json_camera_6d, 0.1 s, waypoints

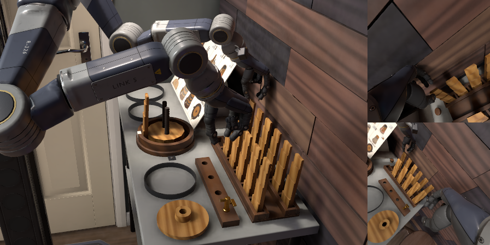R 82 28 817, -3 87 50, 84 -25 48, 26, tips 15 26 124, 24 67 125, 6 67 125, -10 40 66, -21 39 59. L 219 -87 1209, -2 87 49, -98 9 -20, 24, tips 15 -27 124, 24 -67 126, 6 -66 125, -10 -40 66, -21 -39 59. Base. Camera 703, 3 -87 -50
{"right": {"position": [0.082, 0.028, 0.817], "rotation": [-0.542, -0.430, 0.722, 0.840, -0.251, 0.481], "gripper": 0.026, "thumb": [0.015, 0.026, 0.124], "index": [0.024, 0.067, 0.125], "middle": [0.006, 0.067, 0.125], "ring": [-0.010, 0.040, 0.066], "little": [-0.021, 0.039, 0.059]}, "left": {"position": [0.219, -0.087, 1.209], "rotation": [0.221, 0.485, -0.846, -0.975, 0.092, -0.201], "gripper": 0.024, "thumb": [0.015, -0.027, 0.124], "index": [0.024, -0.067, 0.126], "middle": [0.006, -0.066, 0.125], "ring": [-0.010, -0.040, 0.066], "little": [-0.021, -0.039, 0.059]}, "base": [0.000, 0.000, 0.000]}

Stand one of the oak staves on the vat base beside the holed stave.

{"right": {"position": [0.083, 0.028, 0.818], "rotation": [-0.533, -0.433, 0.727, 0.846, -0.253, 0.470], "gripper": 0.025, "thumb": [0.015, 0.027, 0.124], "index": [0.024, 0.067, 0.125], "middle": [0.006, 0.067, 0.125], "ring": [-0.010, 0.040, 0.066], "little": [-0.022, 0.040, 0.059]}, "left": {"position": [0.219, -0.081, 1.211], "rotation": [0.228, 0.475, -0.850, -0.974, 0.105, -0.202], "gripper": 0.024, "thumb": [0.015, -0.027, 0.125], "index": [0.024, -0.067, 0.126], "middle": [0.006, -0.066, 0.125], "ring": [-0.010, -0.041, 0.064], "little": [-0.021, -0.040, 0.059]}, "base": [0.001, 0.000, 0.000]}
